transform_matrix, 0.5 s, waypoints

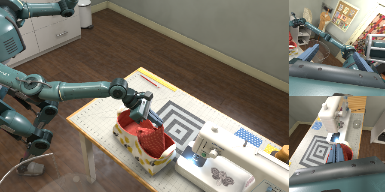R 765 -493 1041, 75 -26 -62, -33 -94 -1, 2. L 386 81 1308, -28 -95 -13, -93 24 27, 110. Camera 576 -1011 1708, 16 70 -70, 99 -12 10
right matrix: 0.578 -0.333 0.745 0.765 -0.213 -0.943 -0.255 -0.493 0.788 -0.011 -0.616 1.041; gripper: 0.002
left matrix: 0.222 -0.933 -0.285 0.386 -0.195 0.244 -0.950 0.081 0.955 0.267 -0.127 1.308; gripper: 0.110

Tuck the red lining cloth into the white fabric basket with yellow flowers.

right matrix: 0.645 -0.175 0.744 0.761 -0.027 -0.978 -0.207 -0.487 0.764 0.114 -0.635 0.923; gripper: 0.000
